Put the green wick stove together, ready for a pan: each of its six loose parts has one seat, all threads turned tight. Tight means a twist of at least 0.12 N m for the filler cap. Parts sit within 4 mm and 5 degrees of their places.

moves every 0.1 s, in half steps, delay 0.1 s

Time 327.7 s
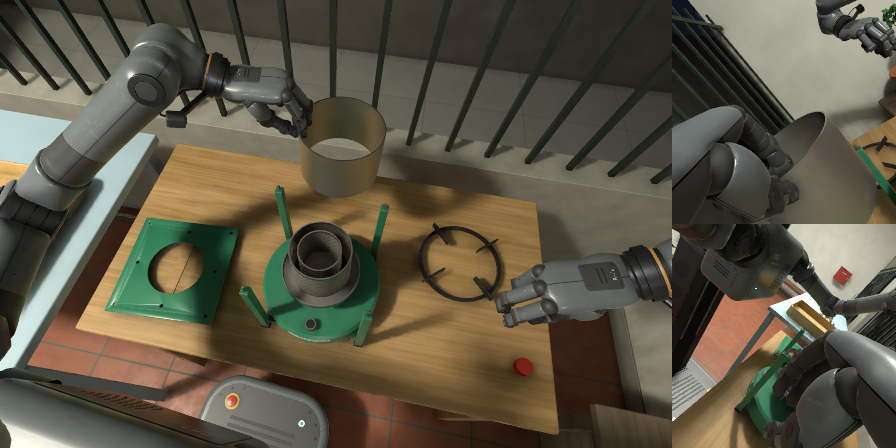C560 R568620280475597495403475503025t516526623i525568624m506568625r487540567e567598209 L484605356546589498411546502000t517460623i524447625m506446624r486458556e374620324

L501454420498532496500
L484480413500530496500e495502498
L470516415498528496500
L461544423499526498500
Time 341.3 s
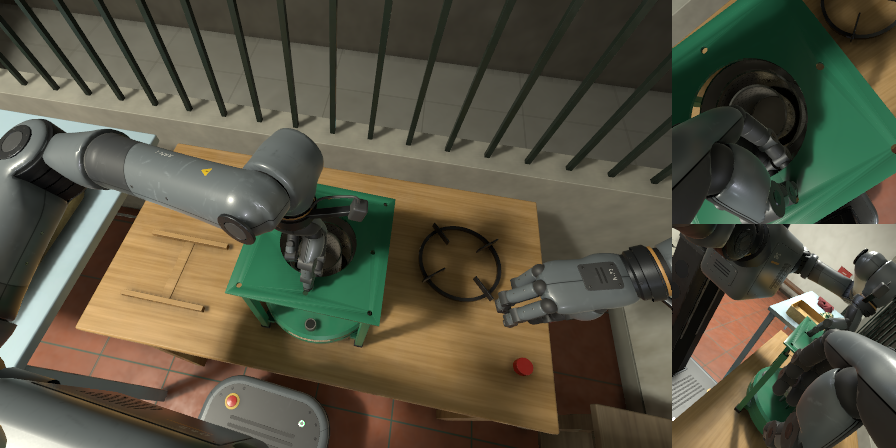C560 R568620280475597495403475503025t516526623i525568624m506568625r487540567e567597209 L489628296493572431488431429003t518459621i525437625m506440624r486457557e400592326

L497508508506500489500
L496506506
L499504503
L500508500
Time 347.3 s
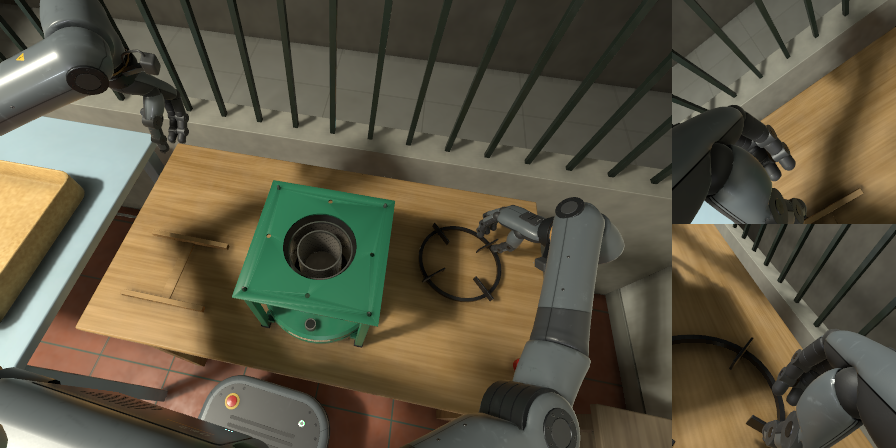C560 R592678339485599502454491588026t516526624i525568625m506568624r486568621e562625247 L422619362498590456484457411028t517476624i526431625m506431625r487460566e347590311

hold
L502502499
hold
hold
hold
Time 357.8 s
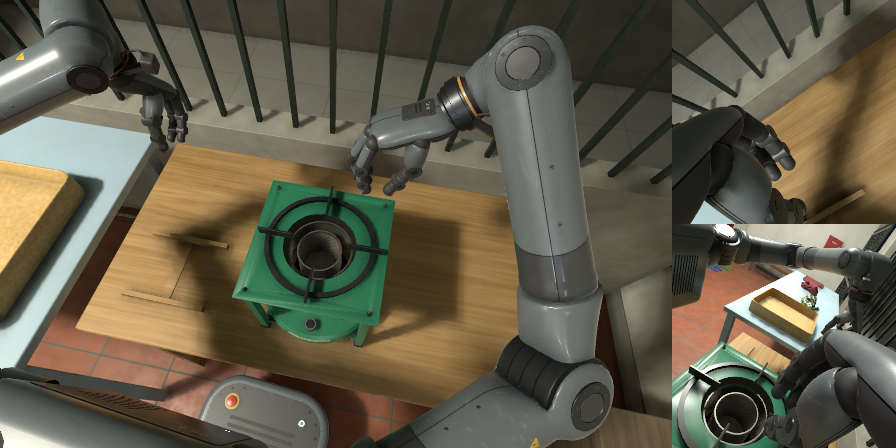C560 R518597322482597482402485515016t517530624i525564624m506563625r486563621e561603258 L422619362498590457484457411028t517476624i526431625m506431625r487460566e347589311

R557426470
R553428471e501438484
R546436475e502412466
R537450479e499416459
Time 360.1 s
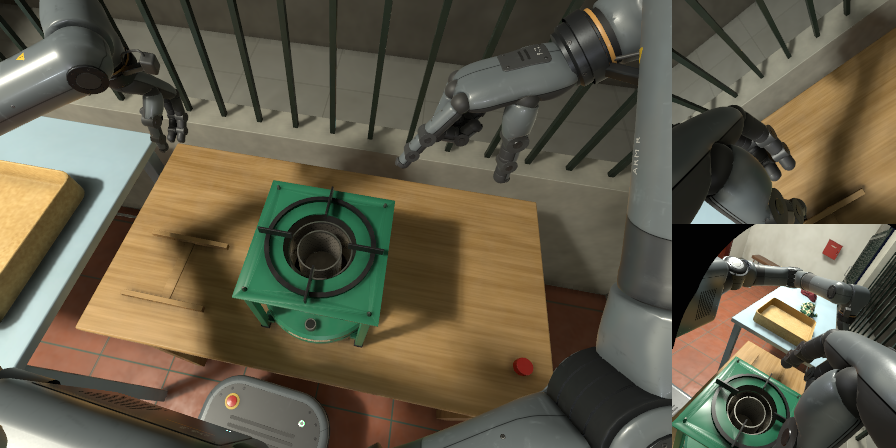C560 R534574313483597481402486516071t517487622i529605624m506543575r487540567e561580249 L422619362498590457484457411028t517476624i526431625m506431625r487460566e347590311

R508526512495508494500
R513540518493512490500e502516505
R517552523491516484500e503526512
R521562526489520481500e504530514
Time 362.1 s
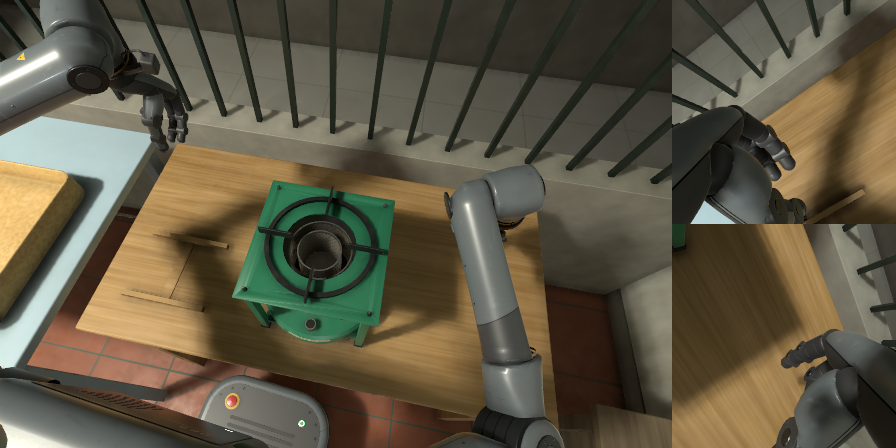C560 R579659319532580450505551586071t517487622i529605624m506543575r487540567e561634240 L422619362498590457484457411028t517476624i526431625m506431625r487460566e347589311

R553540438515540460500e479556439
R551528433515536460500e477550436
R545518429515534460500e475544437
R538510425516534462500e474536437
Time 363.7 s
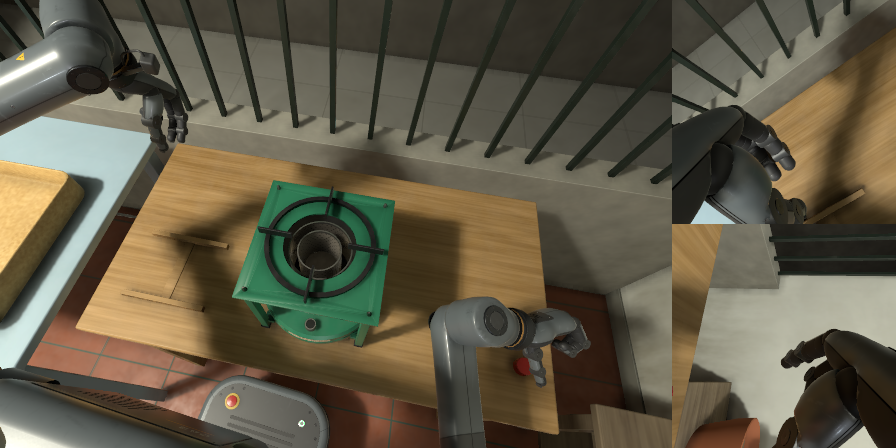C560 R602659273557560444577485562071t517487622i529605624m506543575r487540567e544657200 L422619362498590457484457411028t517476624i526431625m506431625r487460566e347589311

R500502500
hold
hold
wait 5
R500518500t500510502i499492502
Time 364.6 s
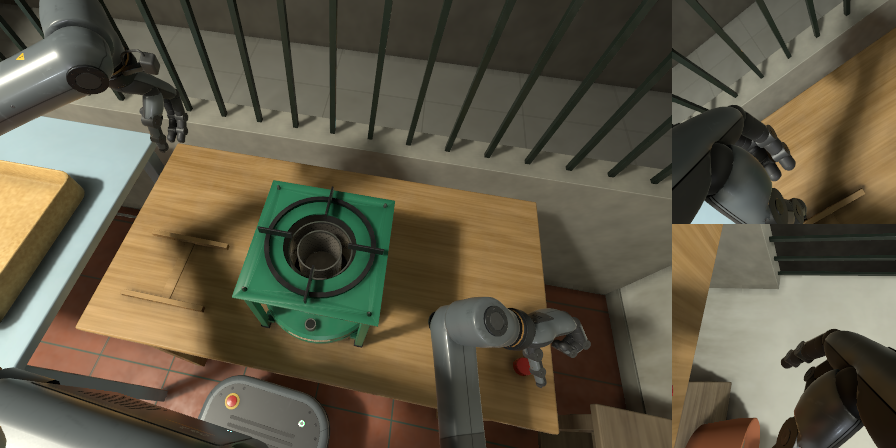C560 R602659273557560444577485563071t517487622i529605624m506543575r487540567e543656199 L422619362498590457484457411028t517476624i526431625m506431625r487460566e347589311

R500538500t500516502i498486501
R500556500t500516501i498485501
R500566500t500512500i499489500
R500570500t500510500i499490500
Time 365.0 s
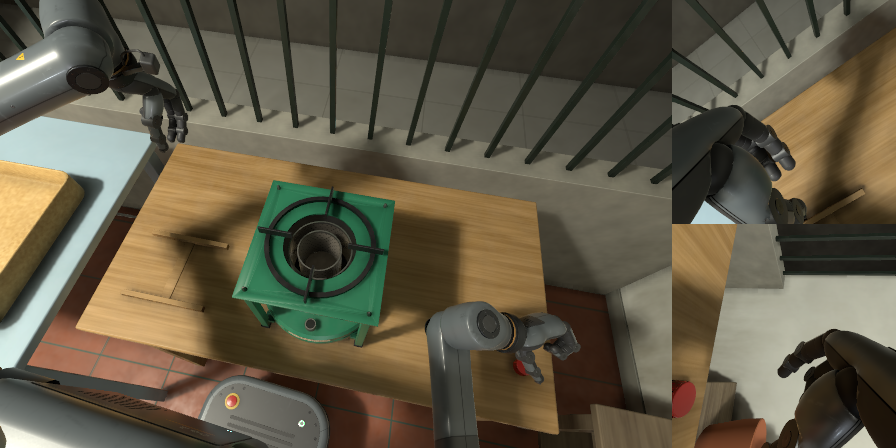C560 R602668273557560444577485563047t517503624i527590625m506543575r487540567e542658198 L422619362498590457484457411028t517476624i526431625m506431625r487460566e347589311

R500568500502500499500t500505500i500496500r500500499
R500554500t501515499i499487499m500500498r500500498
R500538500t500503500i500498500m500501500r500501500
R500520500t500506500i499493500m500500499r500501500
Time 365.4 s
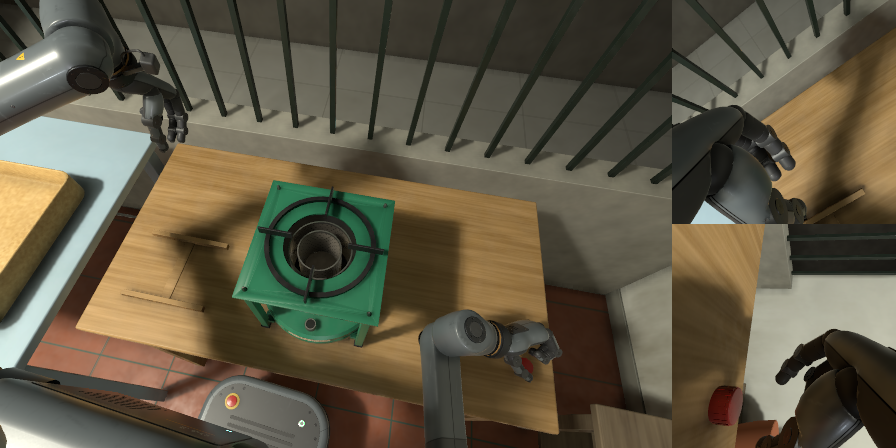C560 R602681273557560444577485562029t517515623i526579625m506544574r487540566e538660197 L422619362498590457484457411028t517476624i526431625m506431625r487460566e347589311

Rt499496500i500502500m500500501r500500501
R500502500t500497500
hold
hold
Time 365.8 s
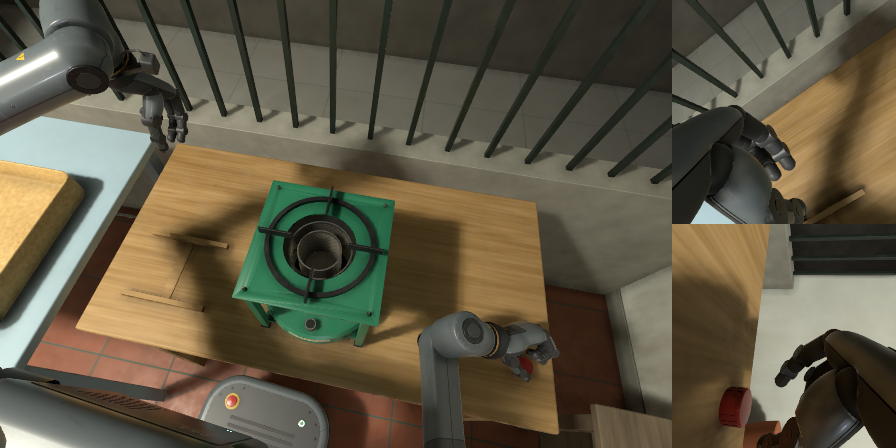C560 R602682273557560444577485562031t517513624i526579625m506544575r487540567e538660197 L422619362498590457484457411028t517476624i526431625m506431625r487460566e347589311

R491502500
R484506499e499498494
R486516498
R495528498t500501500i500499500
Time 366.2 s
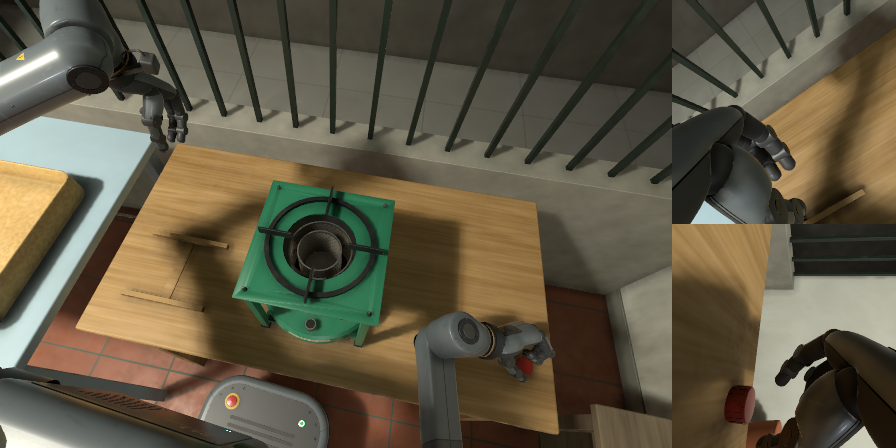C560 R599683273558560444577484562032t517513624i527580625m506544575r487540567e537660196 L422619362498590457484457411028t517476624i526431625m506431625r487460566e347589311

R500534500
R501532502t500503500i500498500
R500528500501498502500t500505500i500496500
R500522500t500502500i500498500
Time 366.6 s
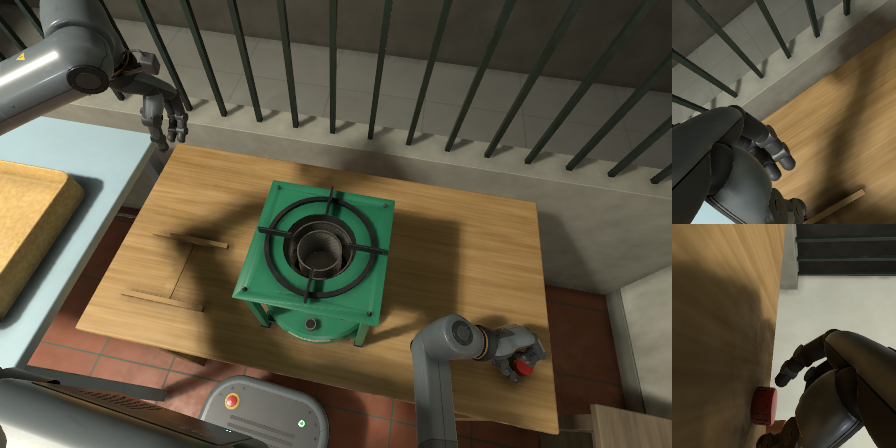C560 R599689273558560444576485563030t517515624i526578625m506544575r487540567e536661196 L423619362498590457484457411028t517476624i526431625m506431625r487460566e347589311

Rt500505499i500495499m500500499r500500499
R500506500t500499500i500501500m500501500r500499500
R500504500t500501500i500498500m500500501r500499500
Rt500506500i499493500m500500501r500500501
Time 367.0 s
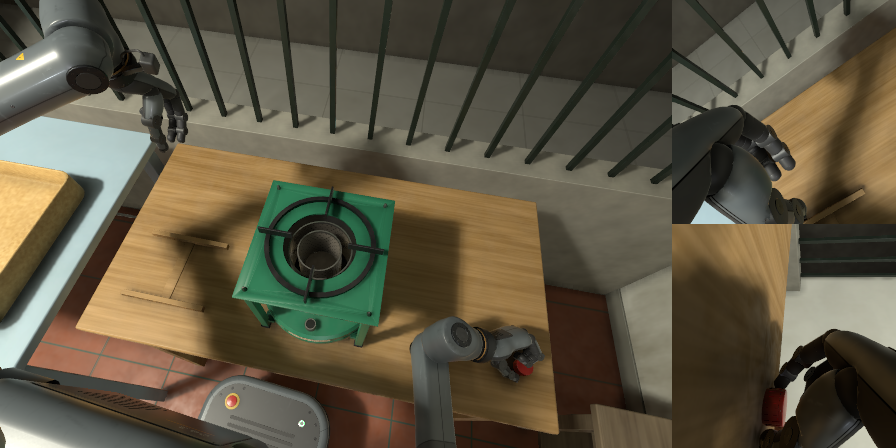C560 R599691273557561445576485563025t516518623i526575625m506544575r487540567e536662196 L422619362498590457484457411028t517476624i526431625m506431625r487460566e347589311

Rt500504500i499494500r500501500
Rt501508499i499493499m500500498r500501499
Rt502518496i499485496m500500497r500500497
Rt502521495i498481494m500500497r500500497
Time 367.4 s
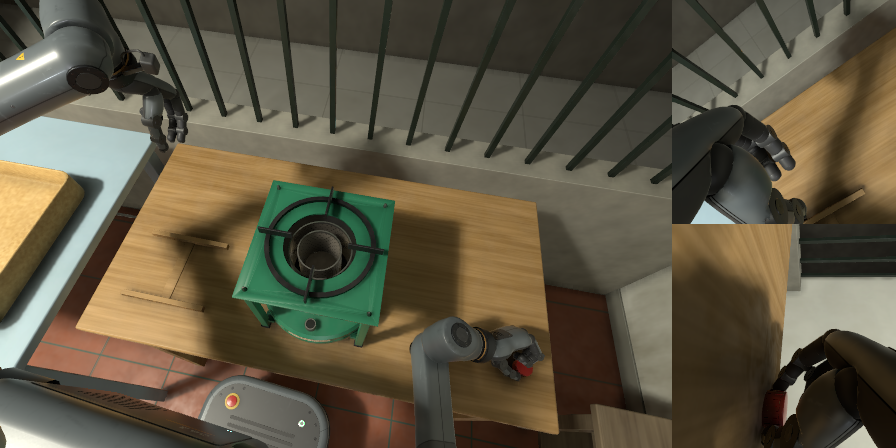C560 R599691272557561445576485563017t517523623i526569624m506544574r487541566e536662196 L422619362498590457484457411028t517476624i526431625m506431625r487460566e347589311

R500498500t502514497i499487496m500500497r500500497
R500486500t503515497i499485496m500500497r500500497
R500474500m500500497r500500497
R499462498t504517496i499484496m500500497r500500497
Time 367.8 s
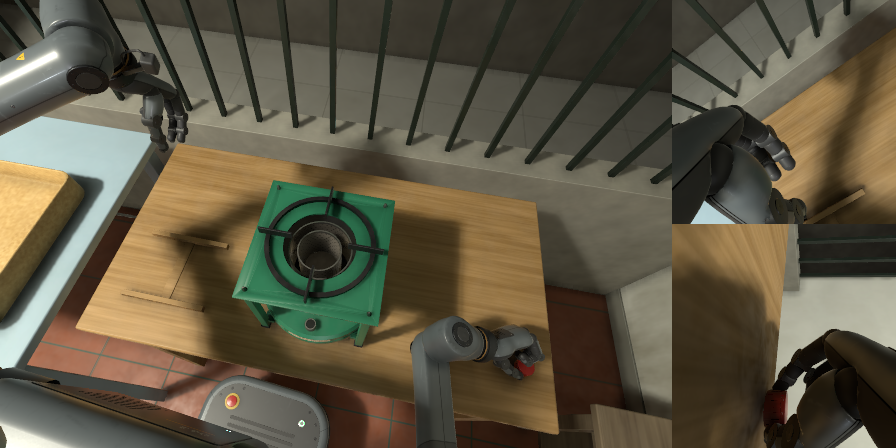C560 R599689273557561445576485563015t515525623i525568624m506544570r487540562e536661196 L422619362498590457484457411028t517476624i526431625m506431625r487460566e347589311

R499454498i499484495m500500497r500500497
R500458500t504518496i499483495m500500497
R500470500t504518495m500500497r500501498e512492503
R500486500t504519495i498482494m500500497r500501498
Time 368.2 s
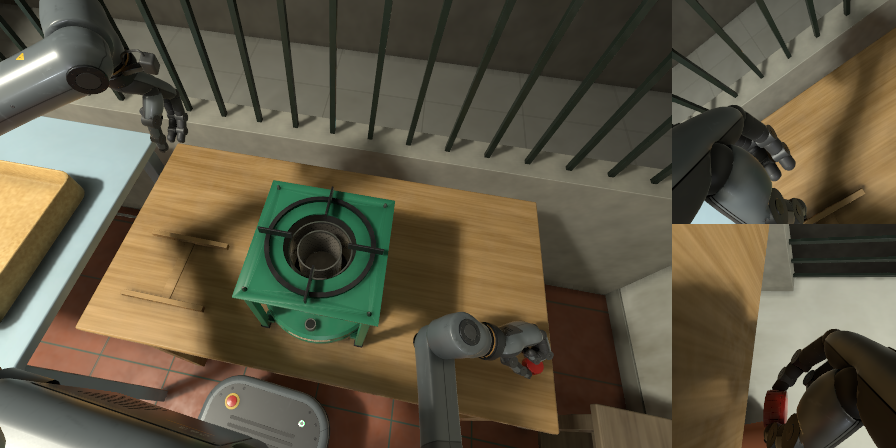C560 R599680272557561445576485563014t515525623i525568624m506544567r487540559e537661196 L422619362498590457484457411028t517476624i526431625m506431625r487460566e347589311

hold
Rt505520494i499481493m500501498r500501499
R500502500t505521494
Ri498480493r500501499 B499500500
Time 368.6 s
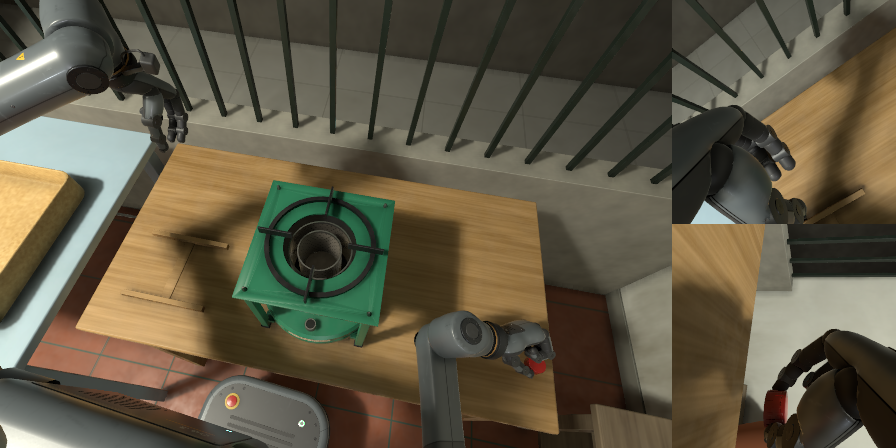C560 R599679272557561445576485563014t515525623i525567624m506545564r487542557e538660196 L422619362498590457484457411028t517476624i526431625m506431625r487460566e347589311

Rt505522494 B492500500
Rt505523493i498479492 B480500500
Rt506523493 B466500499
Rt506524493i498478492 B454500499
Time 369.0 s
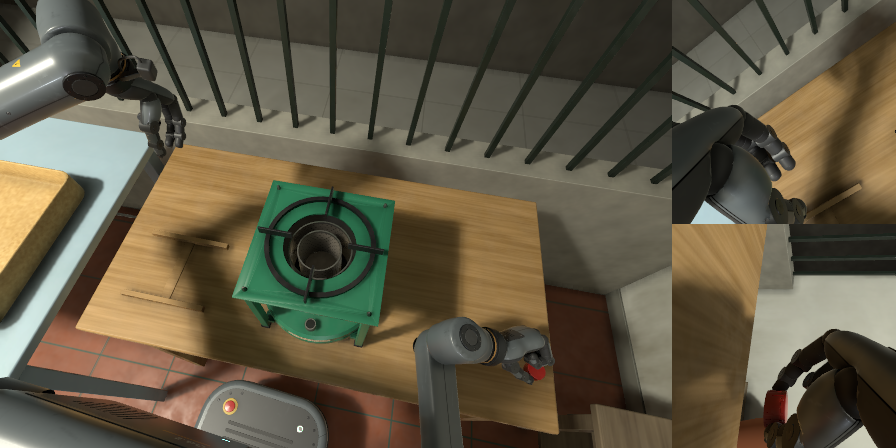C560 R598679268557560445576485563014t515525623i525567624m506545563r486543556e537660192 L421620358498590456484456411028t517476624i526431625m506431625r487460566e346589307

R499498494500500500500t506525492 B446500498
Ri498477492 B441500498
Ri498477491 B441500498
Rt506526492i498476491 B444500499
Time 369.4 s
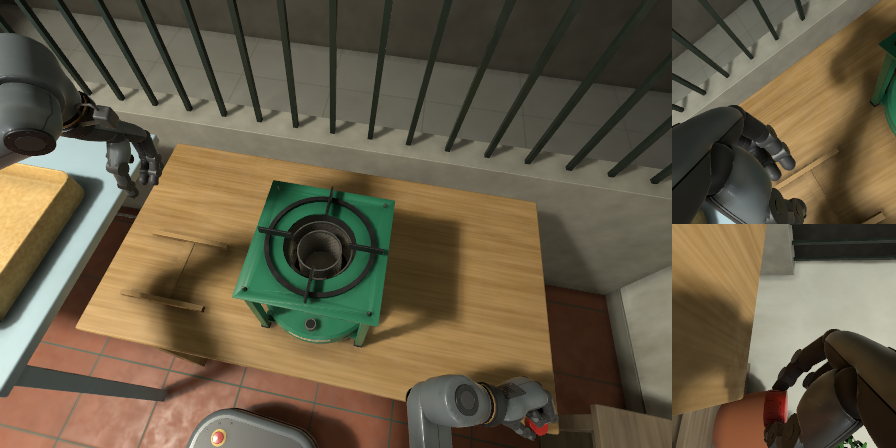C560 R592679243557560444577485563014t515525623i525567624m506545563r486543556e531660171 L415619334498590457484457411028t517476624i526431625m506431625r487460566e340589286

Rt506526491i498475490 B451500499
B461500499
B473500499
B487500500
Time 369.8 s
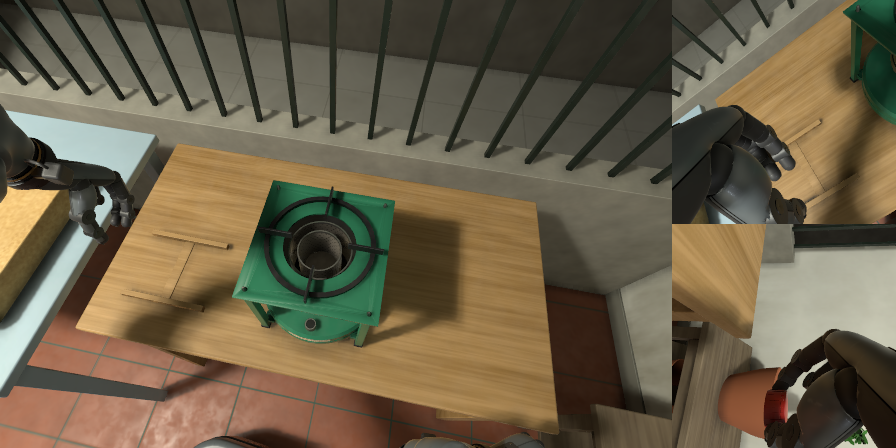C560 R586679223557561444577485562014t515526623i525567624m506545563r486543556e525660149 L410619314498590457484457411028t517476624i526431625m506431625r487460566e334589266

hold
hold
hold
hold
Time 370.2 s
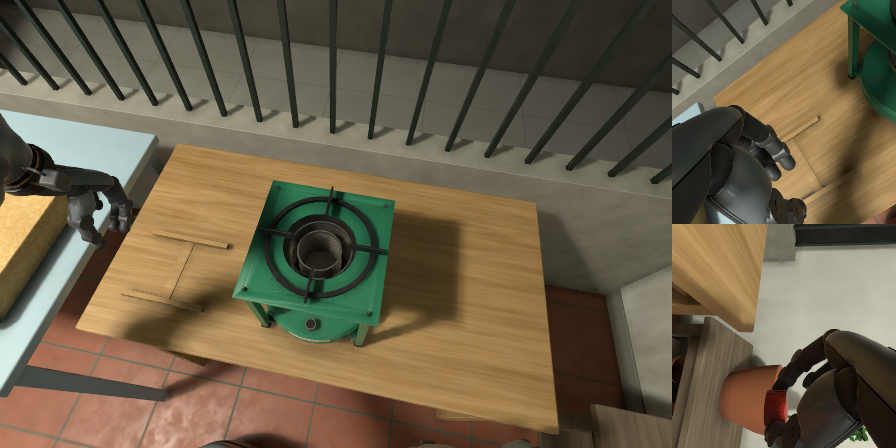C560 R586679222557560444577486562014t515526623i525567624m506545563r486543556e524660146 L410620314497590456484457411028t517476624i526431625m506431625r487460566e334589263

hold
hold
hold
hold
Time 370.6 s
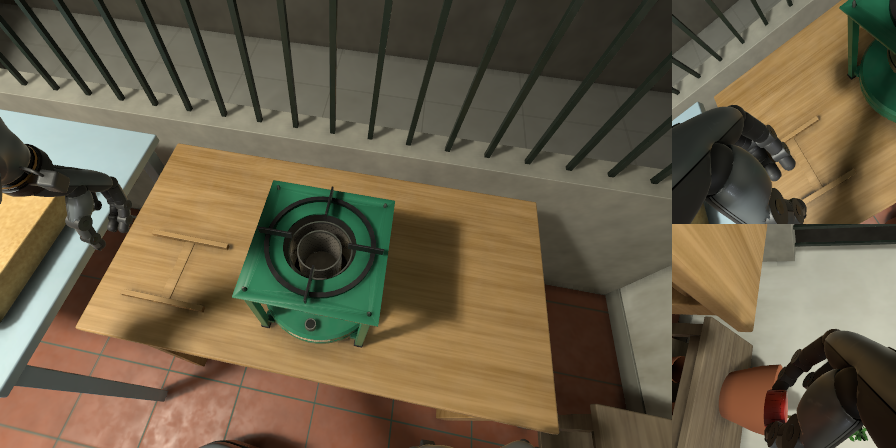C560 R586679222557560444577485562014t515526623i525567624m506545563r486543556e524660146 L410619313498590457484457411028t517476624i526431625m506431625r487460566e334589263

Rt507526492
hold
R491490504500494500500
R479474512500486500500
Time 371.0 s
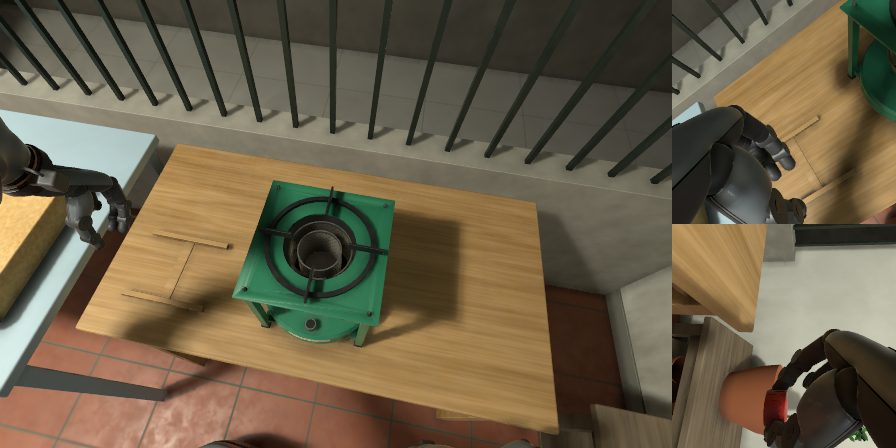C560 R586679222557560444576485563014t515525623i525567624m506545563r486543556e524660146 L410619313498590457484457411028t517476624i526431625m506431625r487460566e334589263

R460464523499476498500
R441462534499464498500
R427468543502456499500
R422476545502450499500e506476466
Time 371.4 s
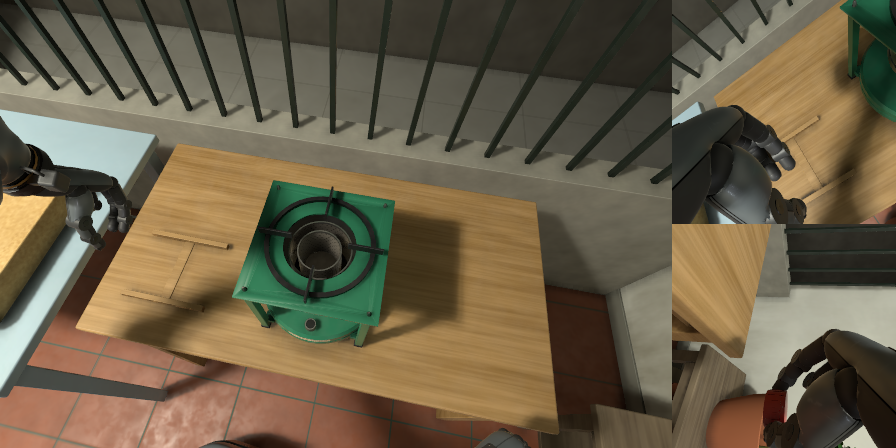C560 R576671229568560458561485578014t516525623i525567624m506545563r486543556e525658143 L410619313498590457484457411028t517476624i526431625m506431625r487460566e334589263

R421482543499446498500e510466460
R421488543499442498500e509462458
R423490543502440499500e508458456
R425492542502438499500
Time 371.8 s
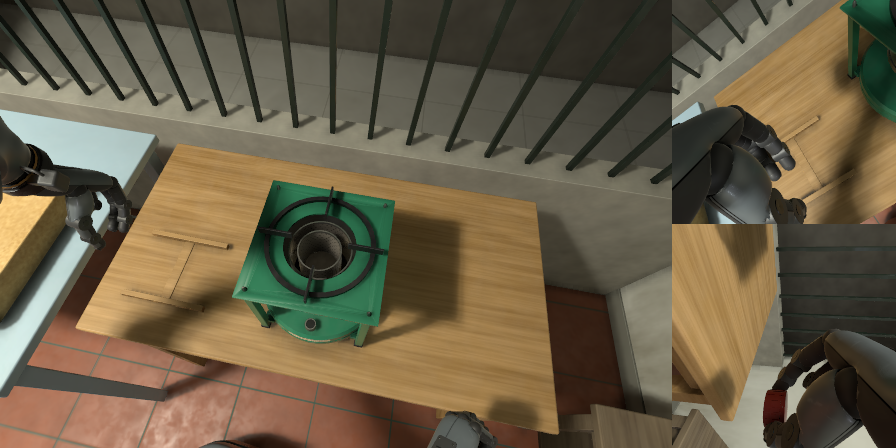C560 R559667240580559489524485596014t516525623i525567624m506545563r486543556e526651135 L410619313498590457484457411028t517476624i526431625m506431625r487460566e334589263

R428494540502438499500
R432496538503438501500
R434496539503436501500
R436496538503436501500
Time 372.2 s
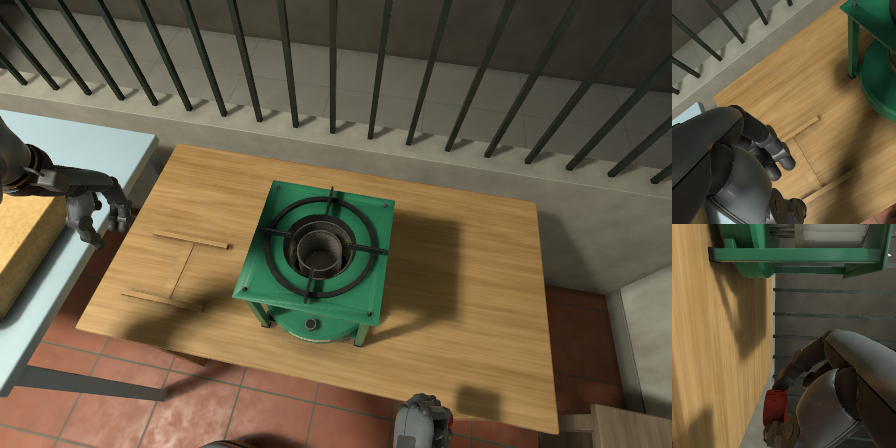C560 R543665249576559527479483596014t516525623i525567624m506545563r486543556e528642127 L410619313498590457484457411028t517476624i526431625m506431625r487460566e334589263

R436500538503438501500
R436500538503438501500
R437500540503436501500
R435502541501436502500
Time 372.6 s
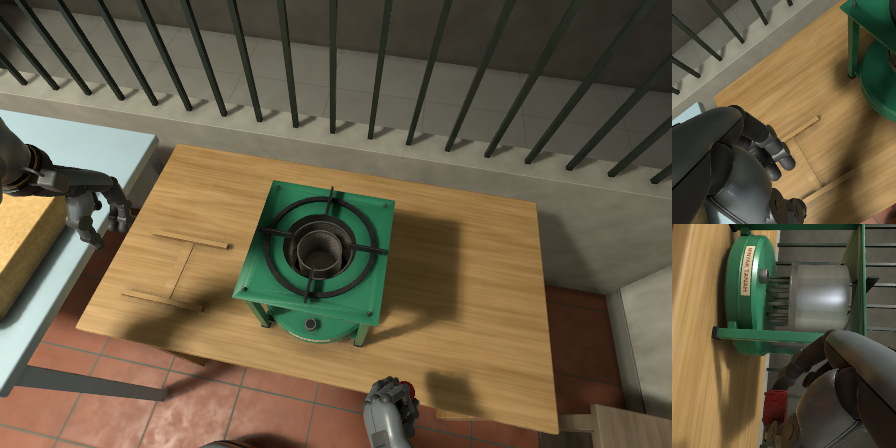C560 R528664259555559559438482576014t516525623i525567624m506545563r486543556e534631126 L410619313498590457484457411028t517476624i526431625m506431625r487460566e334589263

R436502543502438504500
R433502545502438504500
R433502545502440504500
R437504545502444504500
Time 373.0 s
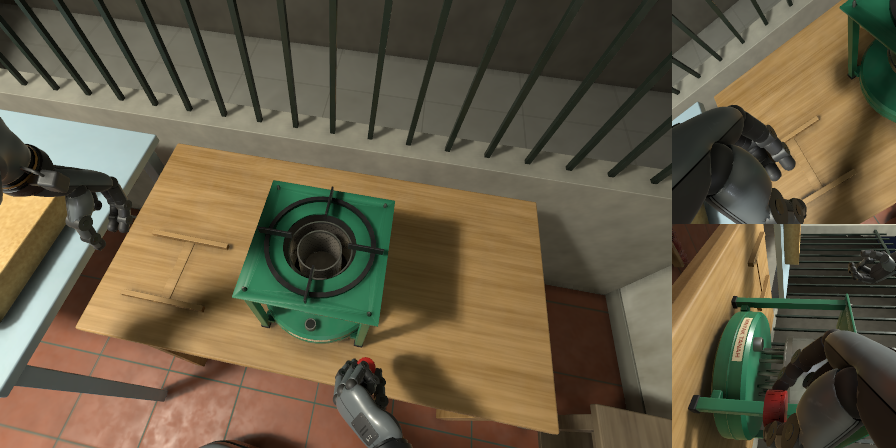C560 R512664268522559578411479541014t516525623i525567624m506545563r486543556e545620138 L410619313498590457484457411028t517476624i526431625m506431625r487460566e334589263

R439506544501448502500e533484595
R437508545501450502500e523508597
R438512547501452502500t507526491e512532598
R439518553499456503500
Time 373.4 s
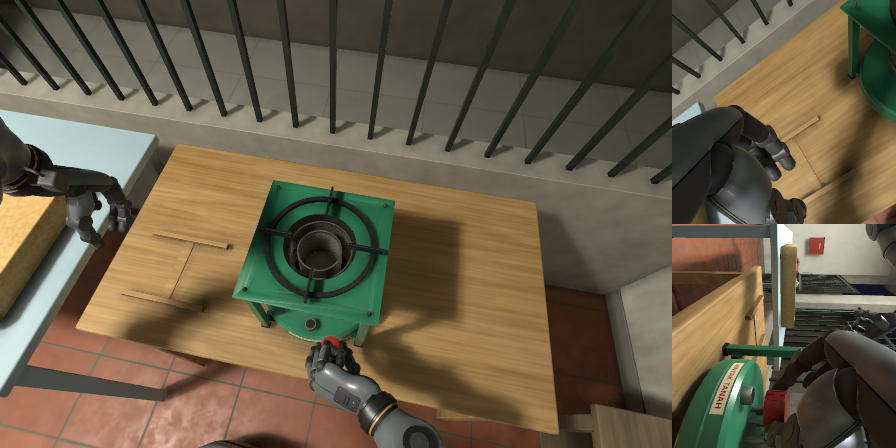C560 R497665278490558581403477504014t516525623i525567624m506545563r486543556e553617158 L410619313498590457484457411028t517476624i526431625m506431625r487460566e334589263

R450524554499462503500
R471522547500472500500
R490516531500484500500
R498506514
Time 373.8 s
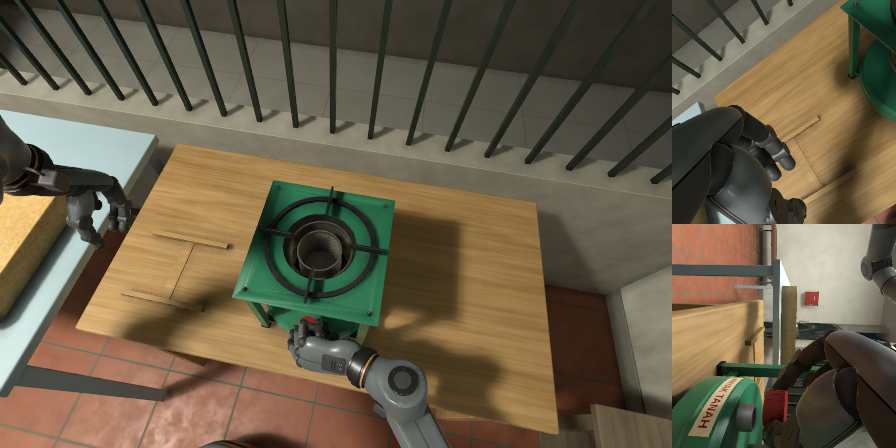C560 R487670288470558576405476480014t517525623i525567624m506545563r486543556e552626177 L410619313498590457484457411028t517476624i526431625m506431625r487460566e334589263

hold
R502502499
hold
hold
hold
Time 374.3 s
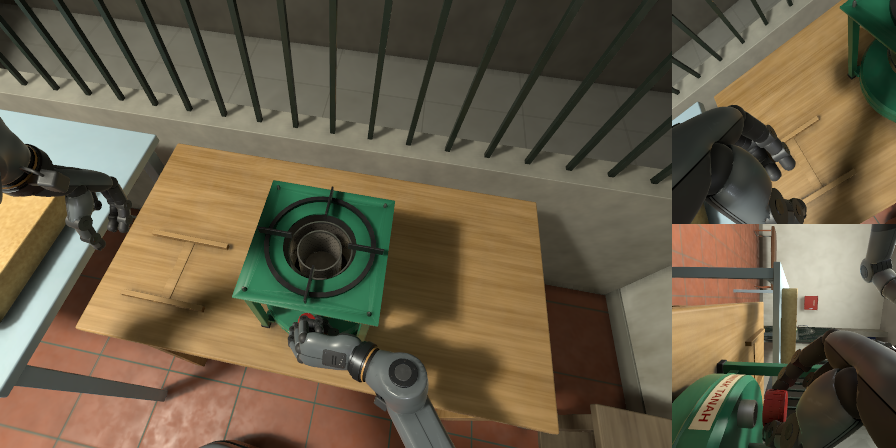C560 R487670289469558576405476479014t517525623i525567624m506545563r486543556e552627180 L410619313498590457484457411028t517476624i526431625m506431625r487460566e334590263

R503502501
hold
hold
R502504499497500495500
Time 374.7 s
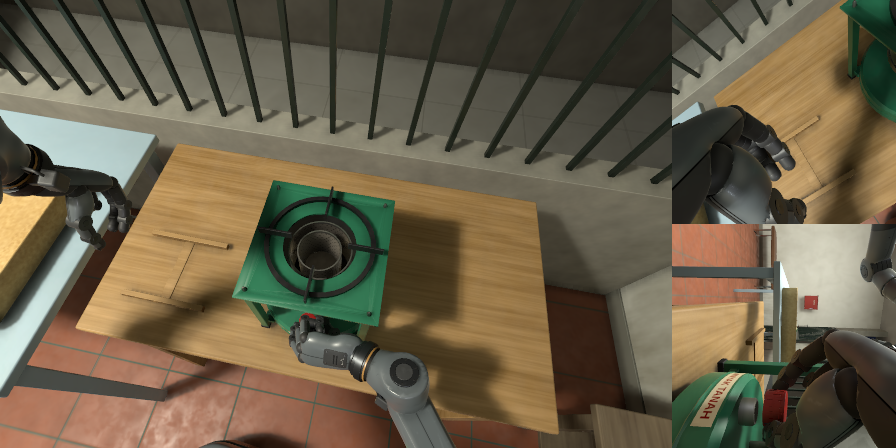C560 R488670289469558576405476479014t517525623i525567624m506545563r486543556e552627180 L410619313498590457484457411028t517476624i526431625m506431625r487460566e334590263

R504508498493500490500
R505508497492500488500
R506510499495498489500
R503512501497498495500
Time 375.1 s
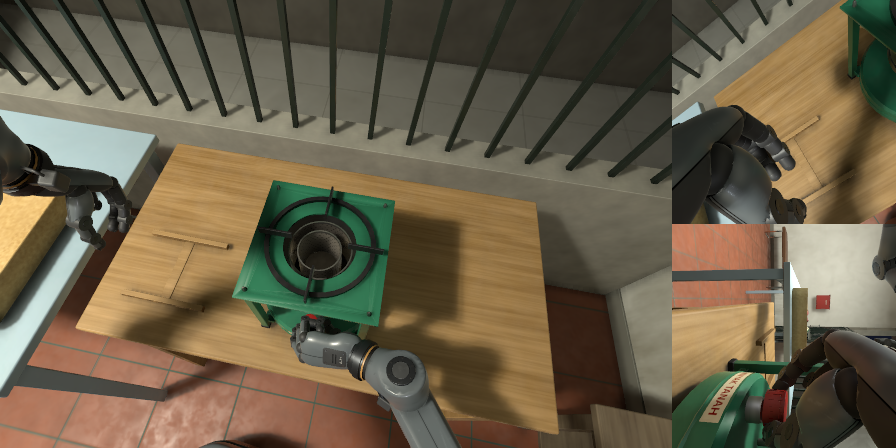C560 R489671289473563573404482480014t517525623i525567624m506545563r486543556e552623181 L410619313498590457484457411028t517476624i526431625m506431625r487460566e334590263

R502516499
R499516498
R500516500500502500500
R500512500499512498500
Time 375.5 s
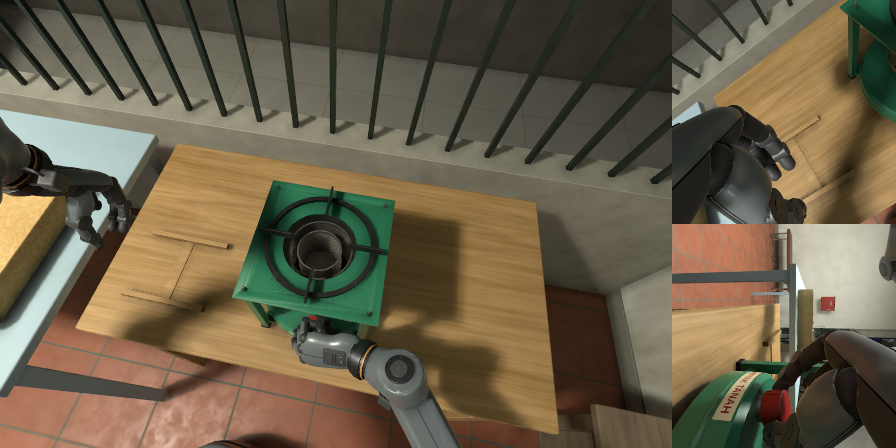C560 R489674289474563573404483480014t516525623i525567624m506545563r486543556e552624182 L410619313498590457484457411028t517476624i526431625m506431625r487460566e334590263

R499504498500524500500
R498504496500532500500
R497504497500538500500
R497506497503546501500
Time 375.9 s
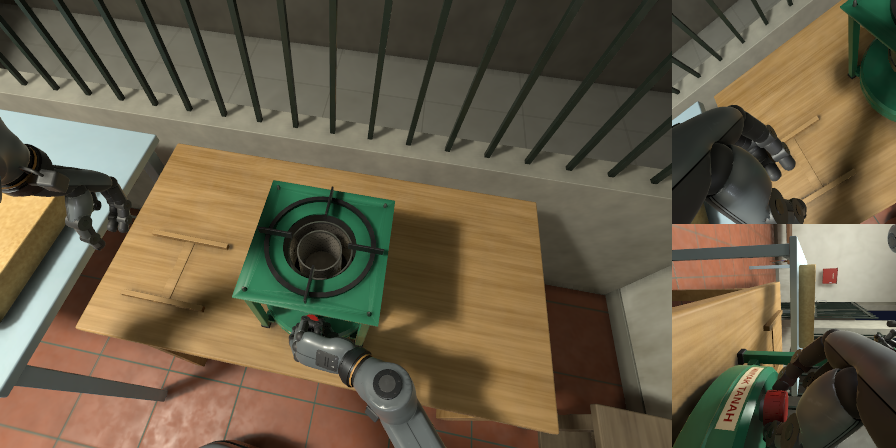C560 R489675289488564576401484497014t516526623i525567624m506545563r486543556e553624179 L409619313498590457484457411028t517476624i526431625m506431625r487460566e334590263

R495506498504552500500
R494504501504556500500
R494504501506560499500
R495506503509564496500
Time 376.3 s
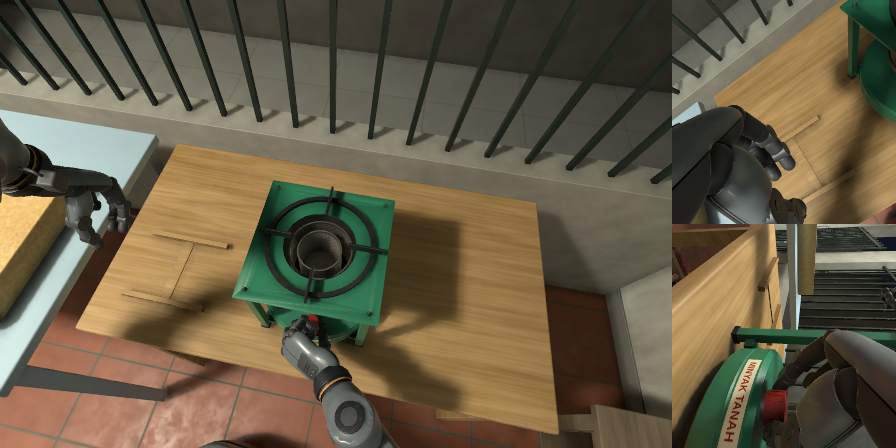C560 R488675289518561577408483535014t516526623i525568624m506545563r486543556e553624177 L410619313498590457484457411028t517476624i526431625m506431625r487460566e334590263

R495506503508564494500
R497506504508560494500
R499508503507554492500
R499508503507548490500t506527491i498474490
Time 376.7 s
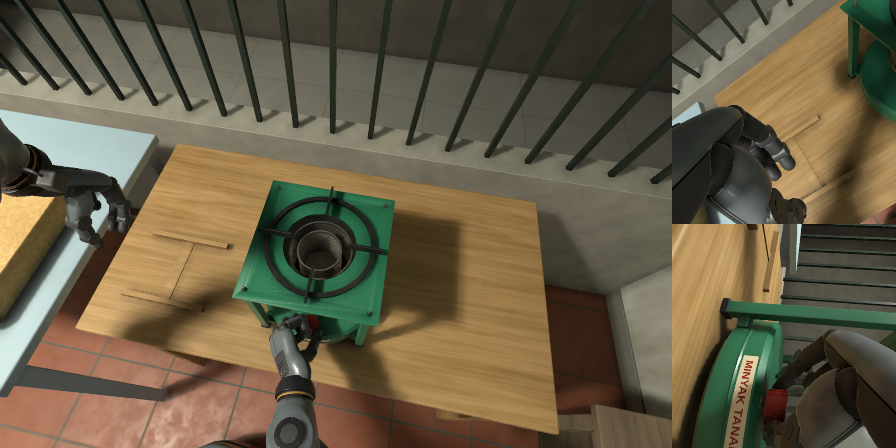C560 R488675289553555565431483570014t517526623i525568624m506545563r486543556e548634184 L409619313498590457484457411028t517476624i526431625m506431625r487460566e334590263

R500508504507542490500
R502508504506536493500
R503506503504530494500
R503506503502518495500
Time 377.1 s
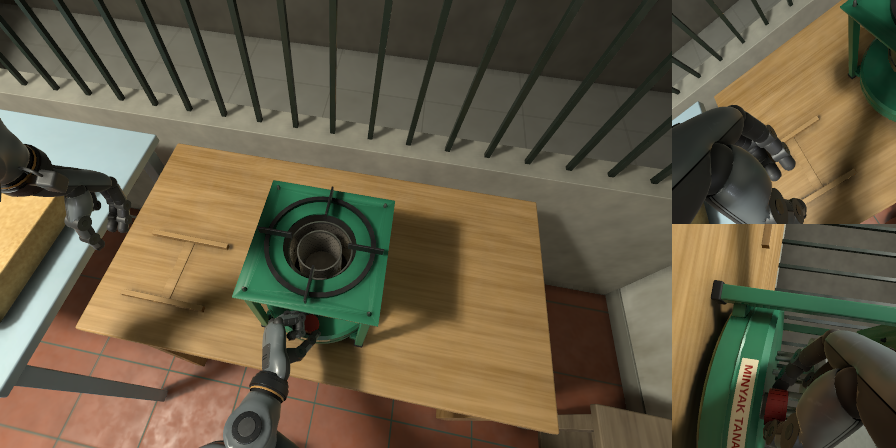C560 R487675289572549549453483587014t517526623i525568624m506545563r486543556e538648193 L409619313498590457484457411028t517476624i526431625m506431625r487460566e334590263

R505506502
hold
hold
R504502498499502498500t504520494i498480493
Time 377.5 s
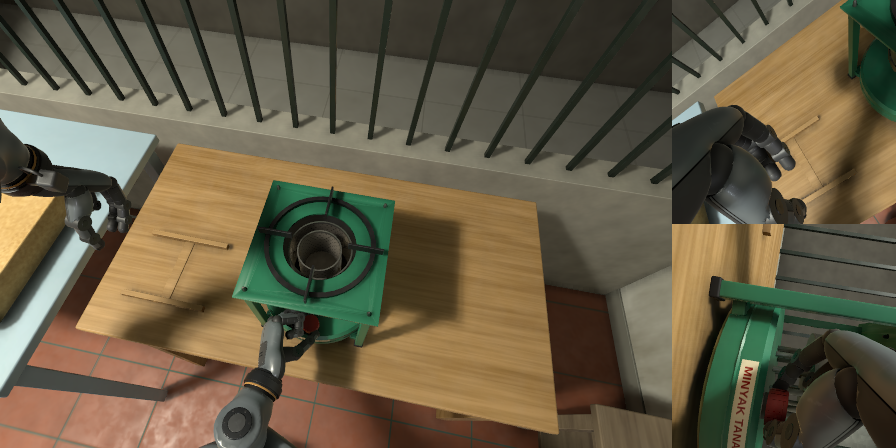C560 R487675289576547545457483589014t517526623i525568624m506545563r486543556e535651196 L409619313498590457484457411028t517476624i526431625m506431625r487460566e334590263

R502500495499498498500t501507499i499493499
R504500494500478500500t500499500i500499500e536466479
R507498492502452499500t500498500i500501500
R510498493502432499500t500498500
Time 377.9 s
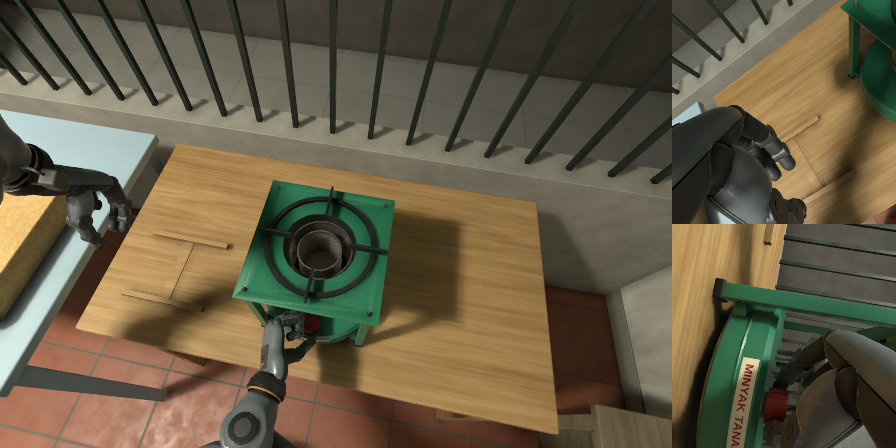C560 R487675289570547553448483584016t517526623i526571625m506545563r486543556e538648194 L409619313498590456484457411028t517476624i526431625m506431625r487460566e334590263

R511498495502422499500t500497500i500500499e572384431
R508502494500438500500t500497500i500500499e546406452
R505504496497462499500i500501500
R502502499498478501500
